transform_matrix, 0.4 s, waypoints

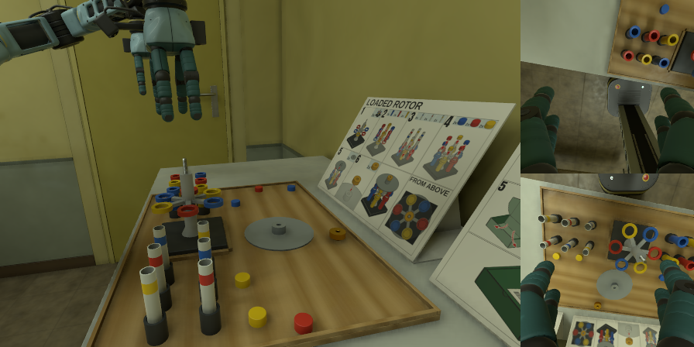R 472 -154 274, 0 0 -100, 0 100 0, 112, tips 19 -66 131, 19 66 131, -19 66 131, -19 -66 131. L 451 227 304, 0 0 -100, 0 -100 0, 112, tips 19 66 131, 19 -66 131, -19 -66 131, -19 66 131. Base. Camera 420 -629 301, 35 89 -28, 93 -37 -3
right matrix: -1.000 0.000 -0.002 0.472 0.000 1.000 -0.002 -0.154 0.002 -0.002 -1.000 0.274; gripper: 0.112; thumb: 0.019 -0.066 0.131; index: 0.019 0.066 0.131; middle: -0.019 0.066 0.131; ring: -0.019 -0.066 0.131
left matrix: 1.000 0.000 -0.003 0.451 0.000 -1.000 -0.002 0.227 -0.003 0.002 -1.000 0.304; gripper: 0.112; thumb: 0.019 0.066 0.131; index: 0.019 -0.066 0.131; middle: -0.019 -0.066 0.131; ring: -0.019 0.066 0.131
base: 0.000 0.000 0.000

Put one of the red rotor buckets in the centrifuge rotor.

right matrix: -1.000 0.000 -0.001 0.472 0.000 1.000 0.000 -0.155 0.001 0.000 -1.000 0.274
left matrix: 1.000 0.000 -0.001 0.451 0.000 -1.000 -0.001 0.227 -0.001 0.001 -1.000 0.304
base: 0.071 0.063 -0.140
